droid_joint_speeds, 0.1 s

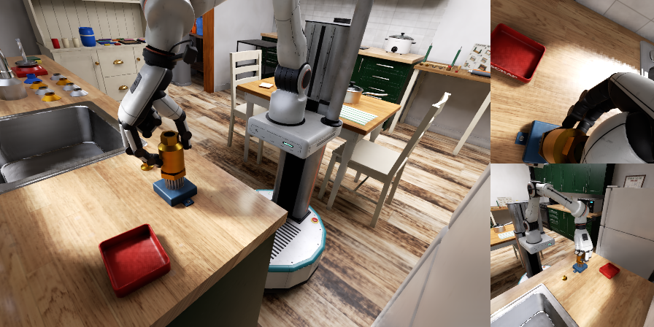R joints -5 24 85 -27 69 11, 669 63 134, -36 12 -93, 86 -34 -38, 55, tips 24 27 177, 34 103 178, 8 104 178, -14 60 80, -31 59 72. Torso joints 534. Base. Camera 946 528 449, -65 -53 -55, -67 74 7

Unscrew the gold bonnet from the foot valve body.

[0.03, 0.13, -0.19, 0.40, 0.04, -1.77, 0.71, 0.000, 0.000, 0.000, 0.000, 0.000, 0.000, 0.000, 0.000, 0.000, 0.000, 0.000, 0.000, 0.000, 0.000, 0.000, 0.000, 0.000, 0.000, 0.00]
